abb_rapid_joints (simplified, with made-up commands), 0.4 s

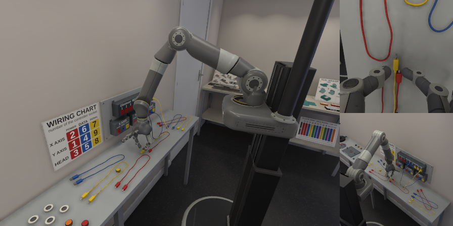R joints -1 60 3 98 -13 26 15, 597 33 870, 0 0 -100, 98 -22 0, 20, tips 0 -22 176, 30 124 157, 0 21 178, -30 124 157. Torso joints 950. Base. Camera 250 907 1523, 19 -89 -41, -97 -23 6
MoveAbsJ [-1.3,59.7,2.8,98.3,-13.2,25.7,15.1], v10, fine, tool0;
g_MoveTo 19.8;
Set_thumb [0.0,-22.4,175.6];
Set_index [30.3,124.4,156.9];
Set_middle [0.0,20.6,177.8];
Set_ring [-30.3,124.2,157.4];
Set_torso [949.7];
Set_base [0.0,0.0,0.0];

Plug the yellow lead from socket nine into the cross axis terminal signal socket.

MoveAbsJ [-1.4,63.1,2.6,96.9,-12.3,23.0,16.1], v80, fine, tool0;
g_MoveTo 20.1;
Set_thumb [0.0,-21.9,175.7];
Set_middle [0.0,20.9,177.9];
Set_ring [-30.3,124.4,157.2];
